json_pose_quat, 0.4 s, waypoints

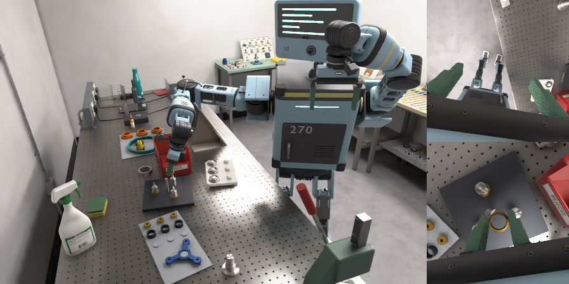R 295 -605 117, 3 -34 -94, -99 -11 1, 32. L 432 2 478, 0 0 -100, 0 -100 0, 110. Base. Camera 1373 -177 833, -87 -18 -46, -18 98 -5
{"right": {"position": [0.295, -0.605, 0.117], "rotation": [0.120, 0.736, -0.654, 0.127], "gripper": 0.032}, "left": {"position": [0.432, 0.002, 0.478], "rotation": [0.000, 1.000, 0.001, 0.000], "gripper": 0.110}, "base": [0.000, 0.000, 0.000]}

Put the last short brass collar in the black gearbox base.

{"right": {"position": [0.261, -0.610, 0.097], "rotation": [0.131, 0.685, -0.707, 0.116], "gripper": 0.023}}
